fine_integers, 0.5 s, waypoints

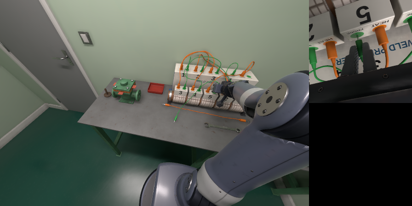R 595 -115 1021, 77 1 -63, -1 100 1, 11. Base. Head 12 48. Camera 18 170 1453, 65 14 -74, 21 -98 0
59527,-11497,102064,7,22569,196,1082,0,0,0,2094,8380

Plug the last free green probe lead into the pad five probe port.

59474,-11483,100689,-5,22663,184,34,8,2,3,2099,8381
